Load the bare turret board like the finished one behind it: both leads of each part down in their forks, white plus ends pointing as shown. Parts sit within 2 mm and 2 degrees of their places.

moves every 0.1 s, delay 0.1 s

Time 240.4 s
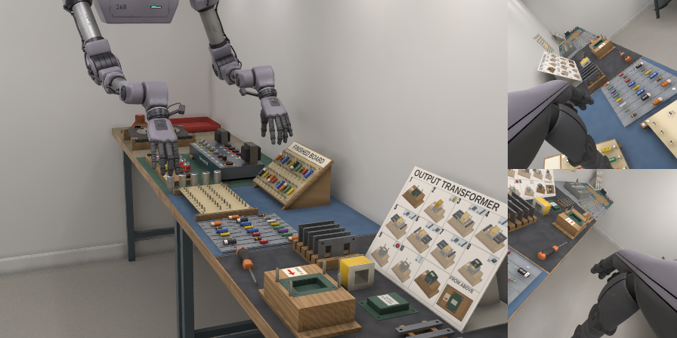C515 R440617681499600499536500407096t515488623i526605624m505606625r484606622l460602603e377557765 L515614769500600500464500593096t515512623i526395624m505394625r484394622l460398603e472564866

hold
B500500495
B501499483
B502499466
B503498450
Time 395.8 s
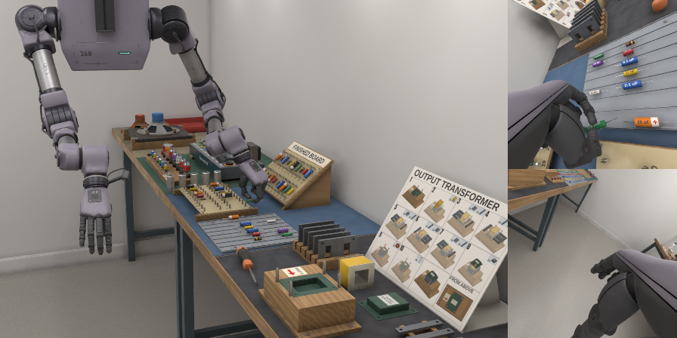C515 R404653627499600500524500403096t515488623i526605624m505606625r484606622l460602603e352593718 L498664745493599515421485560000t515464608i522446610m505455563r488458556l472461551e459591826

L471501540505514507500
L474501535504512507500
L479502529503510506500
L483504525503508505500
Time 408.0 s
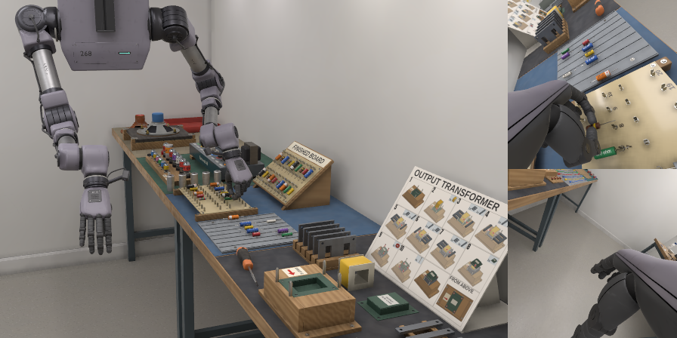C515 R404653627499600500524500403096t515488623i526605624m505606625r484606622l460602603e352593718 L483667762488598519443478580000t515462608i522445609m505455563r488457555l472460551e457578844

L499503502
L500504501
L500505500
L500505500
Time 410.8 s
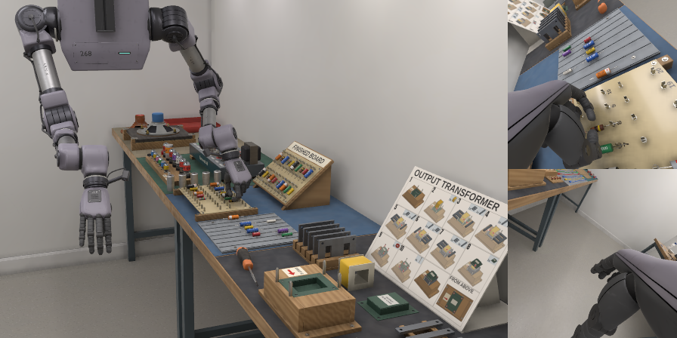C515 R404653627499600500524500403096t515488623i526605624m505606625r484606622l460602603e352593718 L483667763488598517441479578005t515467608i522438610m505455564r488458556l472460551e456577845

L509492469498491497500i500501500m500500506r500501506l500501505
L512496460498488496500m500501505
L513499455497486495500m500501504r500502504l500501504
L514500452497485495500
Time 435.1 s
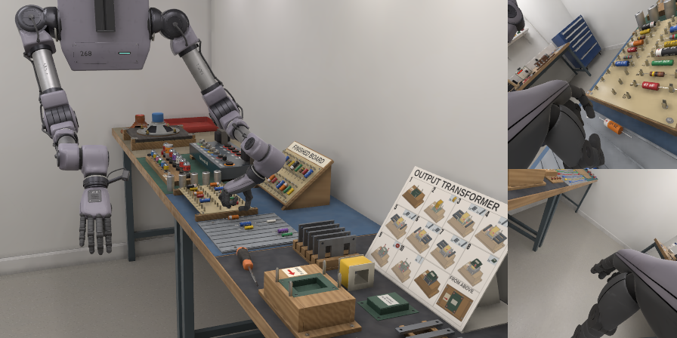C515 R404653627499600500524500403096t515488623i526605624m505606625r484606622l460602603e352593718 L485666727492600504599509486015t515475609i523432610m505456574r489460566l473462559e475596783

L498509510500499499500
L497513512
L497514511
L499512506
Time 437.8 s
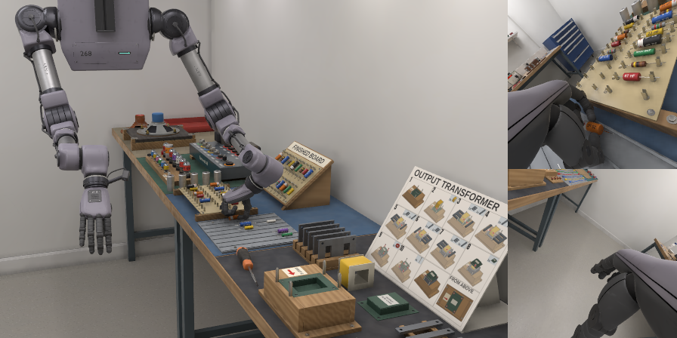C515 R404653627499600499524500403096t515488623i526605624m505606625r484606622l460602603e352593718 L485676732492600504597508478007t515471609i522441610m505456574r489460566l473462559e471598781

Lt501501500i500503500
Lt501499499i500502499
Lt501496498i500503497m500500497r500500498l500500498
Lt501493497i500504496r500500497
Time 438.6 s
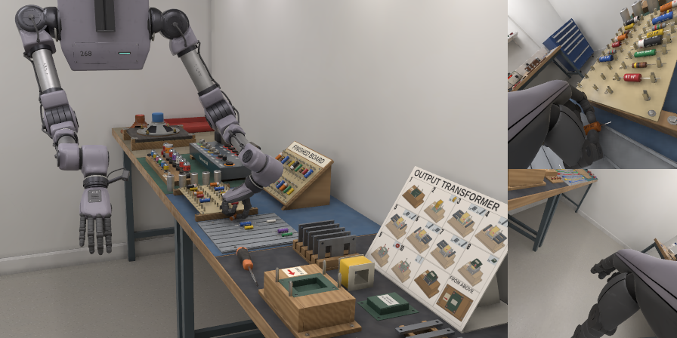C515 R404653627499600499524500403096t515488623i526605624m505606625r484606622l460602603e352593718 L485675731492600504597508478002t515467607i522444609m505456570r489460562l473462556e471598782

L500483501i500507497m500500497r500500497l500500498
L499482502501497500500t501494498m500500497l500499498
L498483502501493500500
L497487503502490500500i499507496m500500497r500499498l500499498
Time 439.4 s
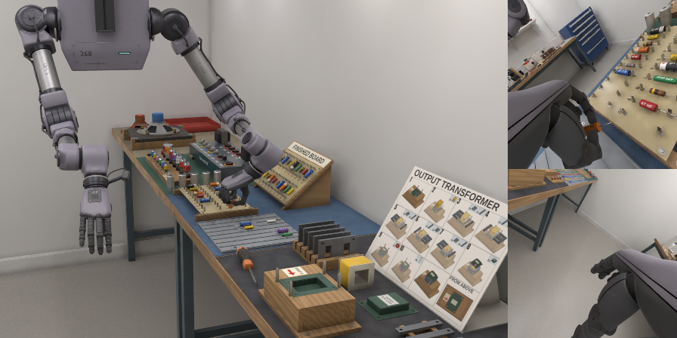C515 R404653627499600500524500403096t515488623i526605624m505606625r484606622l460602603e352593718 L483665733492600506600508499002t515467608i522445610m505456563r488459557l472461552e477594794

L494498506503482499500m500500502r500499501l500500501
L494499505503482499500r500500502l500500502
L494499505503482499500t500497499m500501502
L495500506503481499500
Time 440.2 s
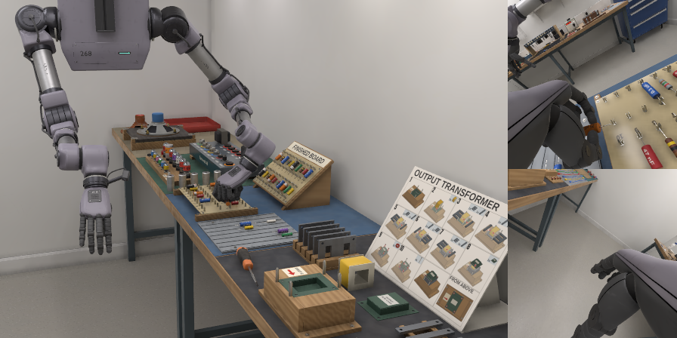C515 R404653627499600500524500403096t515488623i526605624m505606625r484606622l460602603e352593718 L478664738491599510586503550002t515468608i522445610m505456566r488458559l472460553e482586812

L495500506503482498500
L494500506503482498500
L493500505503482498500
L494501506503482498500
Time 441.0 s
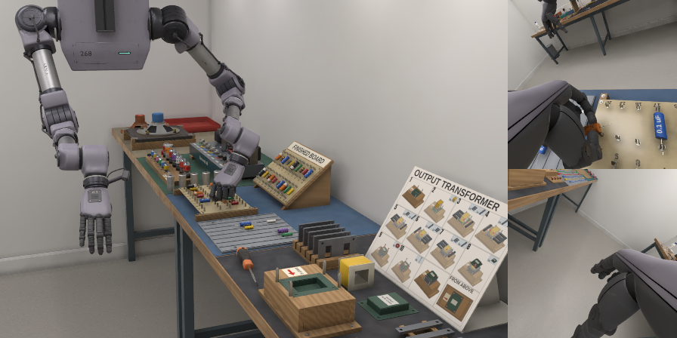C515 R404653627499600500524500403096t515488623i526605624m505606625r484606622l460602603e352593718 L473664743490598515549492587002t515468608i522445610m505456566r488458559l472460553e478580827

L494500506503482497500
L494500506503482497500
L494500506503481497500
L494500505503481497500t501496499
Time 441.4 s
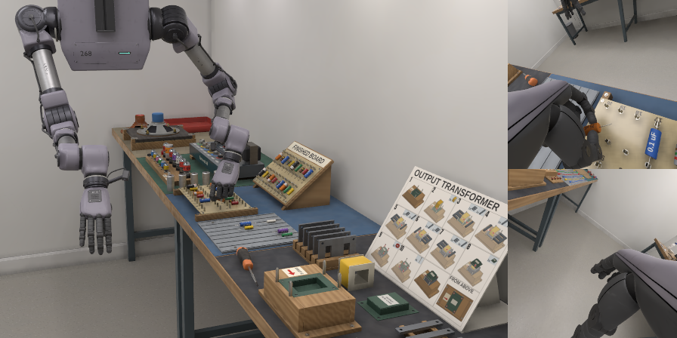C515 R404653627499600500524500403096t515488623i526605624m505606625r484606622l460602603e352593718 L471664745489598517524486596002t515468608i522445610m505456566r488458559l472460553e470581833

L494501506504482497500
L494501506504482497500i500505497
L494501506504481497500m500499499r500500499l500500499
L494501506504481497500
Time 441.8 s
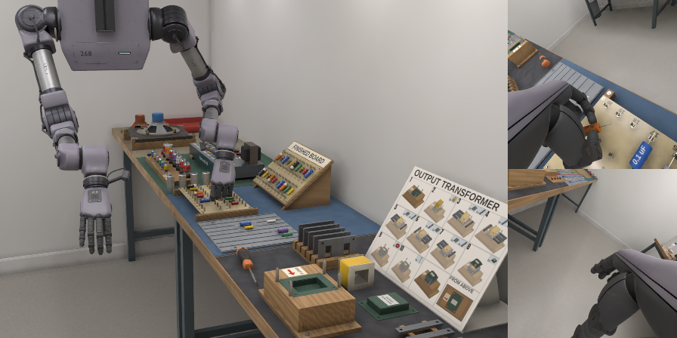C515 R404653627499600500524500403096t515488623i526605624m505606625r484606622l460602603e352593718 L468664748488598519498481598002t515468608i522445610m505456566r488458559l472460553e459584837

L494501506504482496500
L494501506504482496500m500500499
L493501506504482496500t501495499r500499499
L494502505503484497500m500500498l500500499
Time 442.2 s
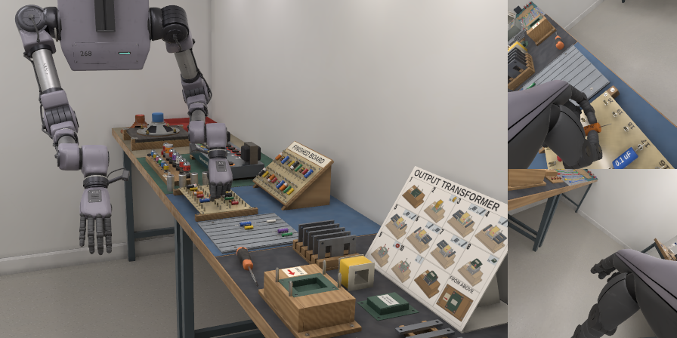C515 R404653627499600500524500403096t515488623i526605624m505606625r484606622l460602603e352593718 L466664750488597521471476593002t515468608i522445610m505455565r488458558l472460552e445587838

L494503505503485497500r500499499l500499499
L495503505503487497500
L495503504503489497500i500506497r500500499
L497503503502492498500
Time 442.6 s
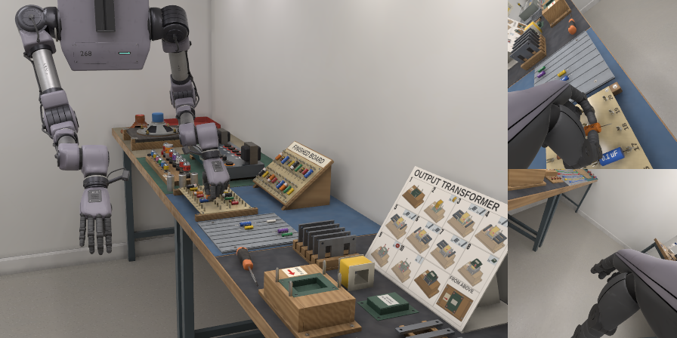C515 R404653627499600500524500403096t515488623i526605624m505606625r484606622l460602603e352593718 L463665753487597522452474584002t515468609i522445610m505455563r488457557l472460551e433590836

L498502502501495498500
L499501502
L499501501
hold
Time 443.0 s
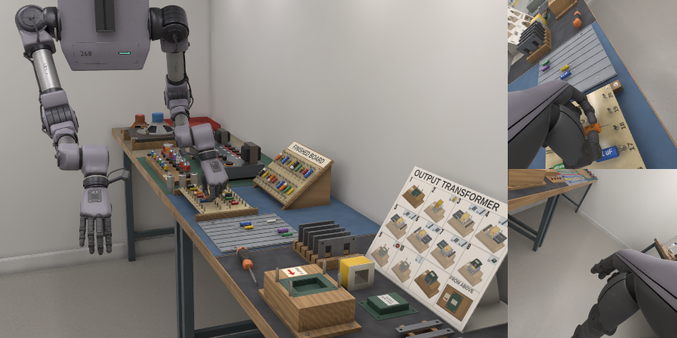C515 R404653627499600499524500403096t515488623i526605624m505606625r484606622l460602603e352593718 L463666753488597523446474580002t515468609i522445610m505455563r488457556l472460551e427591835

hold
L498502500500498499500
L496504501500496498500
L495505502500495497500
L495505502500495497500
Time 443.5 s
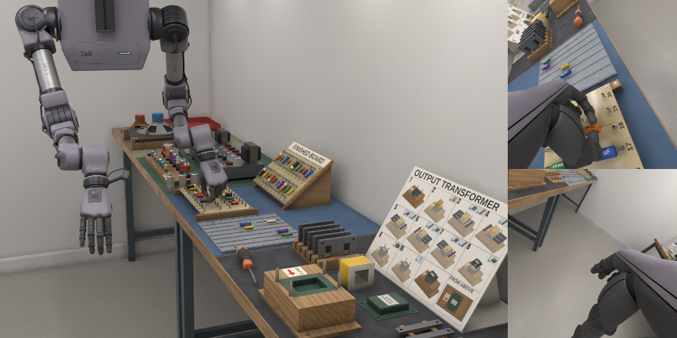C515 R404653627499600499524500403096t515488623i526605624m505606625r484606622l460602603e352593718 L462667754488597523443475579002t515468609i522445610m505455563r488457556l472460551e425591834

L497504501
L499504500500499499500
L501504500
L500504500
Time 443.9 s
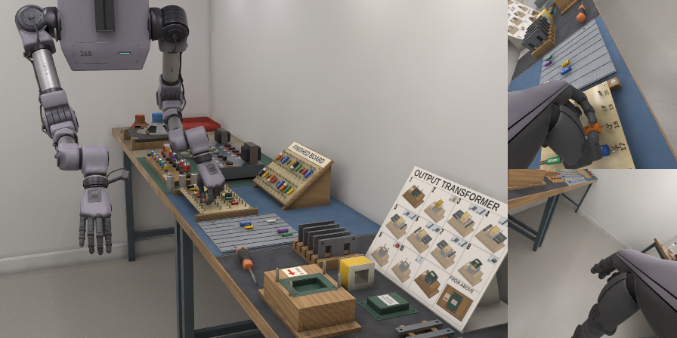C515 R404653627499600499524500403096t515488623i526605624m505606625r484606622l460602603e352593718 L461669754490597522439476576002t515468609i522445610m505455563r488457556l472460551e420591833

L499504500
L500504500
L500504500
hold
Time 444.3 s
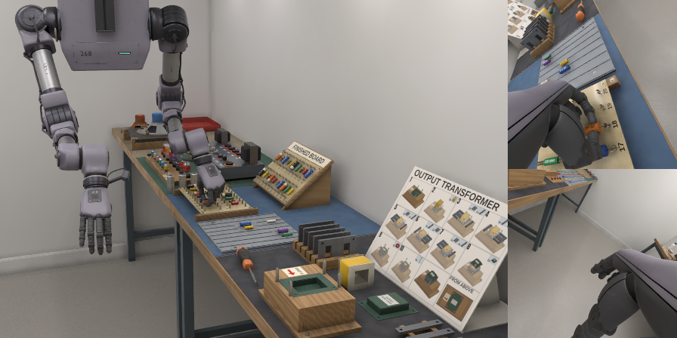C515 R404653627499600499524500403096t515488623i526605624m505606625r484606622l460602603e352593718 L461670754490597522439476576002t515468609i522445610m505455563r488457556l472460551e420592833

L500501500
hold
hold
hold
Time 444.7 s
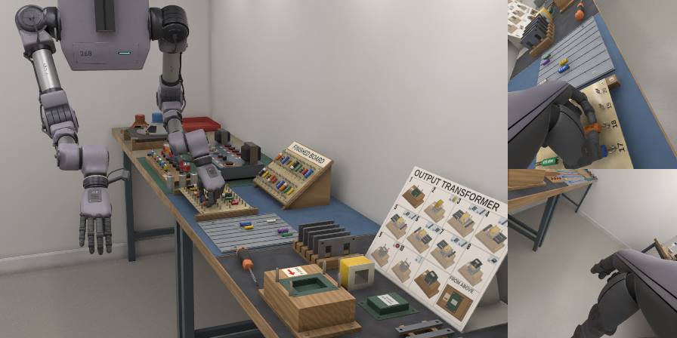C515 R404653627499600499524500403096t515488623i526605624m505606625r484606622l460602603e352593718 L461671754490597522439476576002t515468609i522445610m505455563r488457556l472460551e420592832

Lt500497499i500503498
Lt500501500i500501500
Li500499500
hold
Lt500501500i500498500
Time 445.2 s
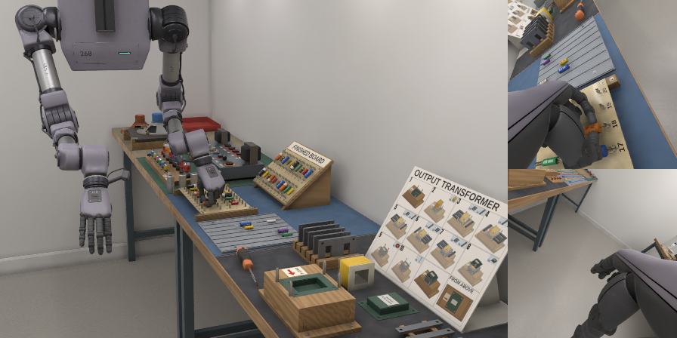C515 R404653627499600499524500403096t515488623i526605624m505606625r484606622l460602603e352593718 L461671754490597522439476576004t515469609i522445610m505455563r488457556l472460551e420592832

Lt500502500i500498500
Lt500505500i500495500
Li500494500
Lt500502500
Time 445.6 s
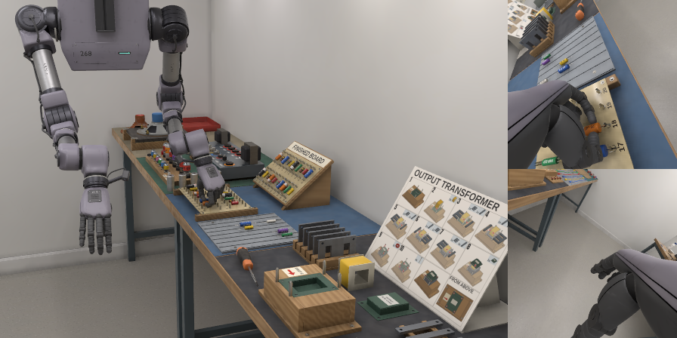C515 R404653627499600499524500403096t515488623i526605624m505606625r484606622l460602603e352593718 L461671754490597522439476576007t515471609i522443610m505455563r488457556l472460551e420592833

Lt500499500i500496501
L500498500t500497500
L500495500t500498500
L500489499i500499500m500500502r500501502l500501501
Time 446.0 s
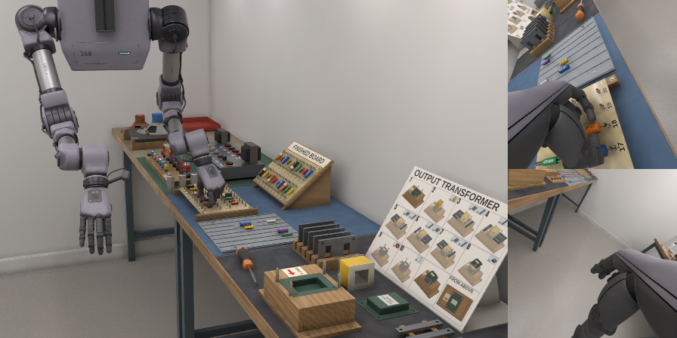C515 R404653627499600500524500403096t515488623i526605624m505606625r484606622l460602603e352593718 L461671754490597522439477576010t515473609i522439610m505455563r488457556l472460551e420592833

L501482499500499500500t500499500m500501505r500501505l500501504
L507482494500497499500m500500506r500501505l501502506
L518488486499495498500t501499500m500500506r500501506l501502506
L529494477498493498500m500500506r500501505
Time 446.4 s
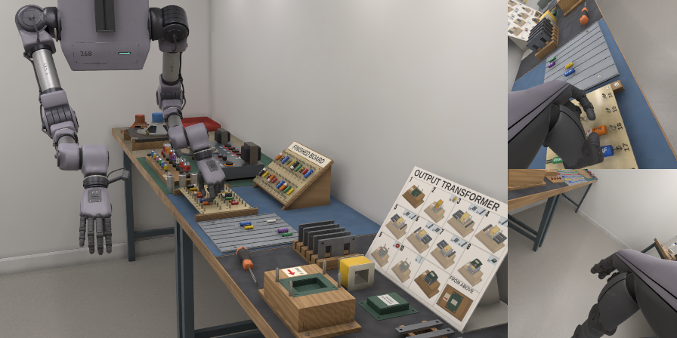C515 R404653627499600500524500403096t515488623i526605624m505606625r484606622l460602603e352593718 L462665753490597522438477575009t515471609i522437610m505456568r488458560l473461555e421591833

L536498472498491497500r500501504
L539499469497489497500i500501500l500500501
L541500466497488497500m500500501
L542500466497489497500r500500501
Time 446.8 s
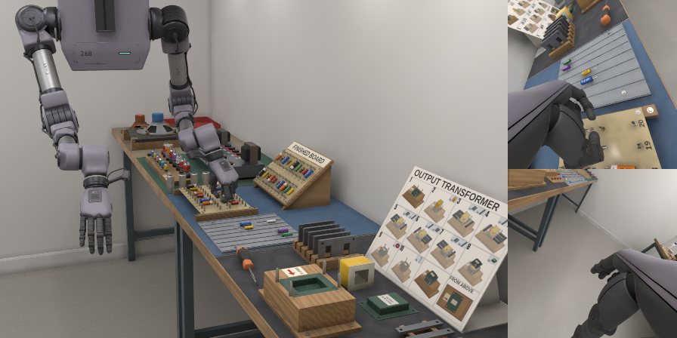C515 R404653627499600499524500403096t515488623i526605624m505606625r484606622l460602603e352593718 L475663743491598518428481567008t516470609i522437610m505456573r489460565l473463559e434596826

L542500466497489496500
L543499466497488496500
L543499466497488497500
L543500466496488497500
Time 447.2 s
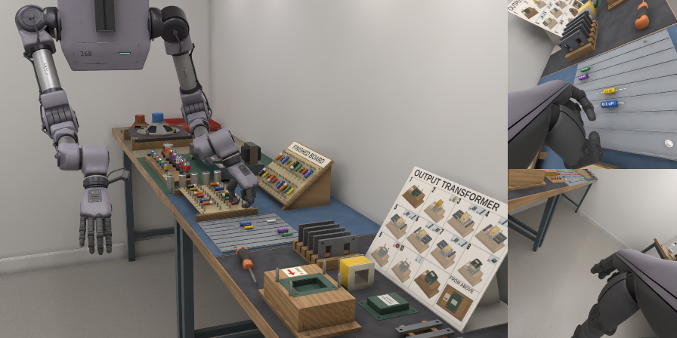C515 R404653627499600499524500403096t515488623i526605624m505606625r484606622l460602603e352593718 L493663729493599512417487555008t516470609i522438610m505456574r489460566l473462559e448601813

L542500467496488497500
L541500466497488497500
L540500467497489498500
L537501470497490498500
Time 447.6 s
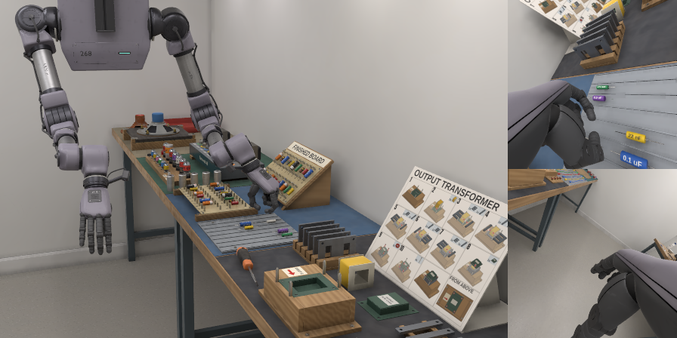C515 R404653627499600499524500403096t515488623i526605624m505606625r484606622l460602603e352593718 L511664715495600506409492540008t516470609i522438610m505456574r489460566l473462559e458603796

L532503476497491498500
L524506481498493498500
L515507487498495499500
L507506493
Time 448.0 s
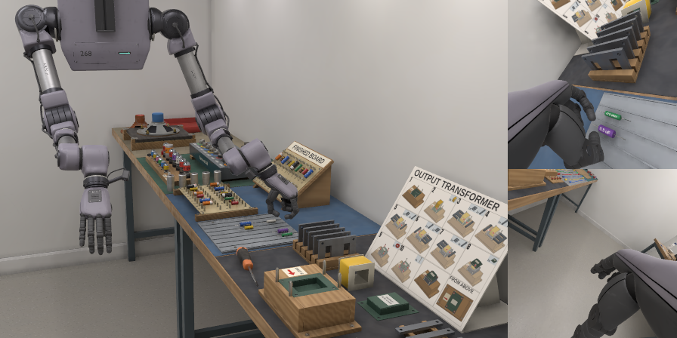C515 R404653627499600499524500403096t515488623i526605624m505606625r484606622l460602603e352593718 L525665704496600502404495528008t516470609i522438610m505456574r489460566l473462559e463602781

hold
hold
hold
L500503498t499502500i500497500
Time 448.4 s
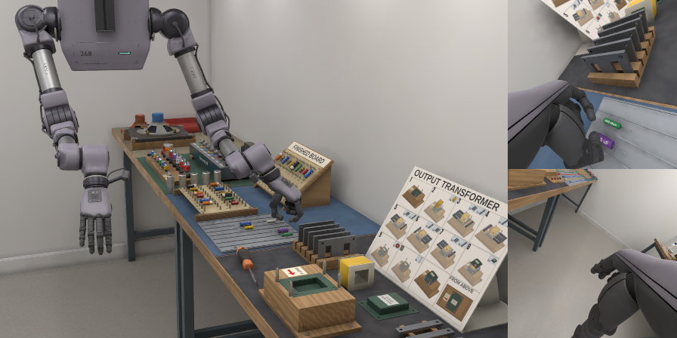C515 R404653627499600499524500403096t515488623i526605624m505606625r484606622l460602603e352593718 L527666702496600501404496526008t516470609i522438610m505456574r489460566l473462559e463601778

L500506494500499500500
L500509489t500501500
L500511487500499499500
L500513489
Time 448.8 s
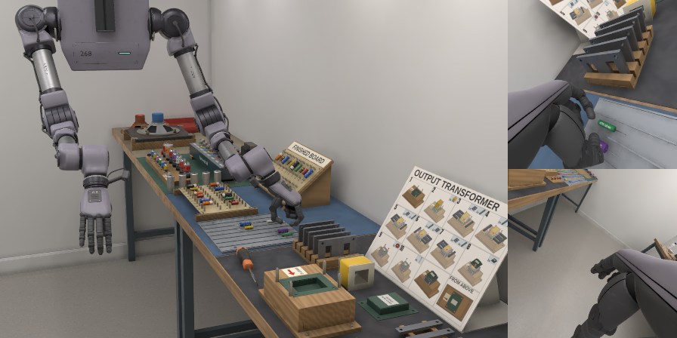C515 R404653627499600499524500403096t515488623i526605624m505606625r484606622l460602603e352593718 L527669699496600501403496525011t515472609i522435610m505456574r489460566l473462559e463601774

L499513492500499499500
L500511496
L500510499
L500509500500500500500
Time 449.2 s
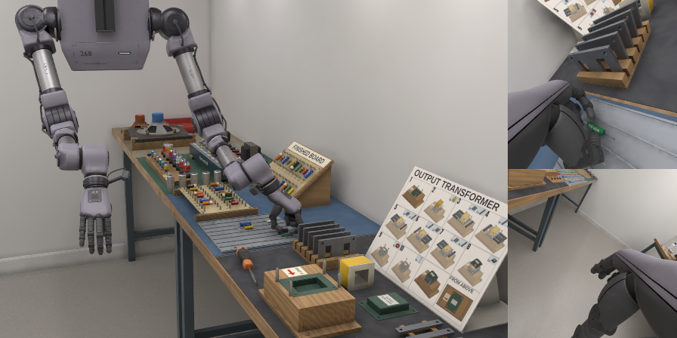C515 R404653627499600499524500403096t515488623i526605624m505606625r484606622l460602603e352593718 L527674696497600501403497524011t516471609i522435610m505456574r489460566l473462559e461601768

L499507500
hold
hold
hold
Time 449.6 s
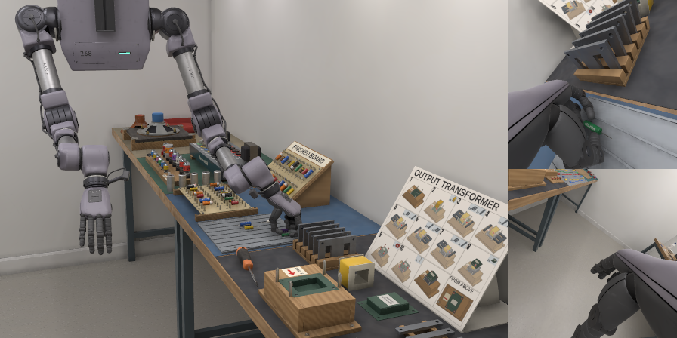C515 R404653627499600499524500403096t515488623i526605624m505606625r484606622l460602603e352593718 L527676696497600501403497524010t516471609i522436609m505456574r489460566l473462559e461601766

Lt500497499i500501500
Lt500494499i500505500
hold
Lt500497500i500505500
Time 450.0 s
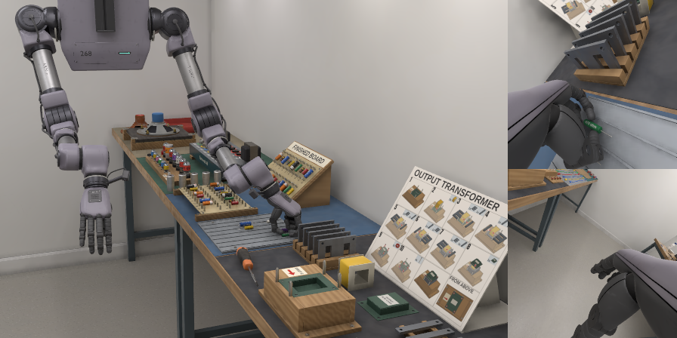C515 R404653627499600499524500403096t515488623i526605624m505606625r484606622l460602603e352593718 L527676696497600501403497524005t516468608i522438609m505456574r489460566l473462559e461601766

Li500504500
Lt500499500i500504500
Lt500498500i500504500
Lt500497500i500504500
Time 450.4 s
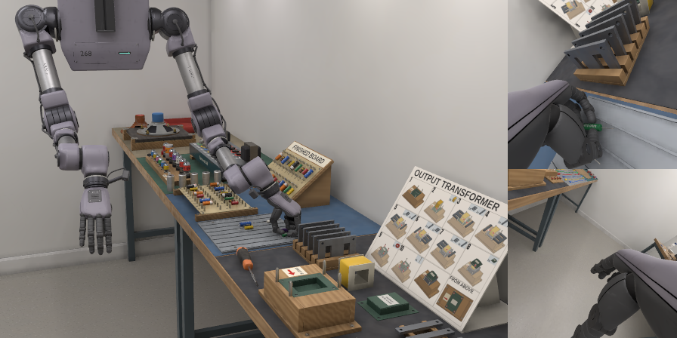C515 R404653627499600499524500403096t515488623i526605624m505606625r484606622l460602603e352593718 L527676696497600501403497524001t516466608i522443609m505456574r489460566l473462559e461601766

Lt500501500i500502500
Lt500499499i500501499
Lt501496498i500504497m500500498r500500497l500500498
Lt501495498m500500497
